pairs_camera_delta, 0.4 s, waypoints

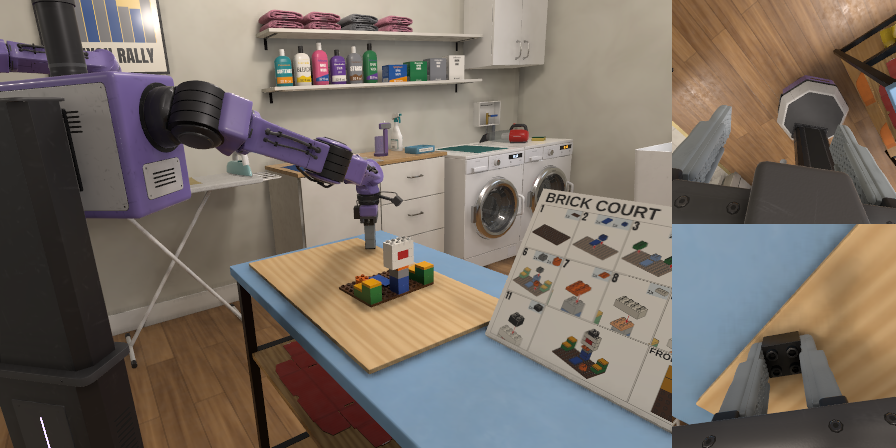R 106 56 1317, 6 96 27, -14 27 -95, 31. L -663 -259 1302, 6 96 27, 97 1 -25, 94. Camera 444, -6 -96 -27

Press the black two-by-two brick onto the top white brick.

R: position x=+3 y=-29 z=-57 rotation rx=-0.3 ry=-4.6 rz=-1.4 grip=-31 | L: position x=+0 y=+0 z=+0
